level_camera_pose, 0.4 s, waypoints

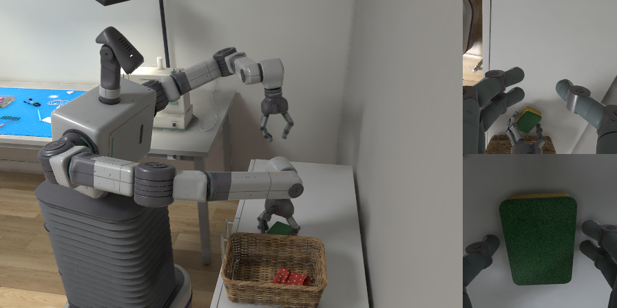R 125 900 1024, 0 100 0, -83 0 56, 84, tips 0 -51 145, 12 50 147, -12 50 147. L 142 696 1310, 10 99 -8, 100 -10 -2, 32, tips 0 25 145, 12 -24 147, -12 -24 147. Camera 926, -1 51 86, 100 3 0
R531725506500600500417500556084t500500500i500500500m500500500 L535674578510599492600490498032t500500500i500500500m500500500

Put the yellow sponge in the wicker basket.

R531725506500600500417500556075t500507500i500495500m500495500
